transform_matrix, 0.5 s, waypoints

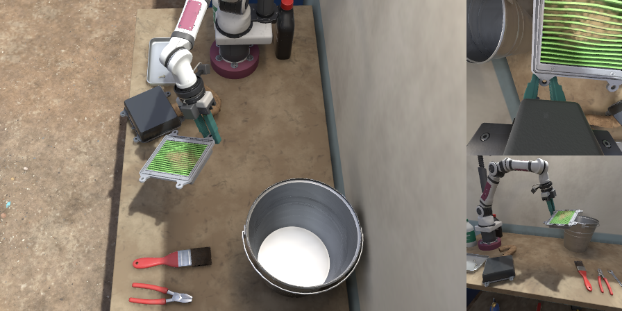R 502 -63 326, 31 28 -91, -35 -85 -39, 17. Camera 1143 -10 1437, -47 0 -88, 2 100 -1
matrix: 0.885 -0.349 0.309 0.502 -0.436 -0.854 0.283 -0.063 0.165 -0.385 -0.908 0.326; gripper: 0.017

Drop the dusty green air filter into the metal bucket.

matrix: 0.793 -0.363 0.489 0.561 -0.571 -0.721 0.391 0.039 0.211 -0.590 -0.780 0.418; gripper: 0.000
